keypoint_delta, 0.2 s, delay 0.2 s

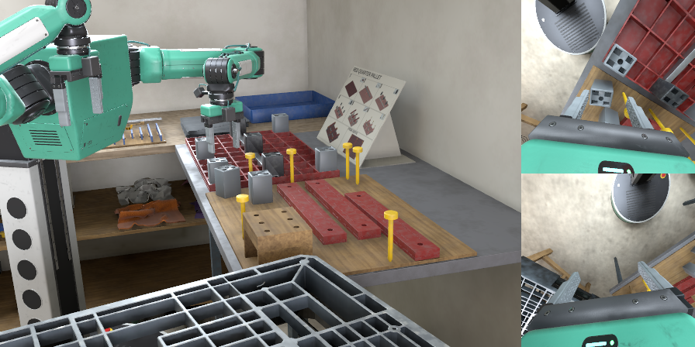R -372 240 1239, 0 100 0, 29 0 96, 110. L -120 434 1680, 0 100 0, 82 0 58, 71. Base. Camera 576, -1 29 96, 100 4 0

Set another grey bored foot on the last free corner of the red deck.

R500500500500500500500500500 L513512470494499509506500493 B500500500
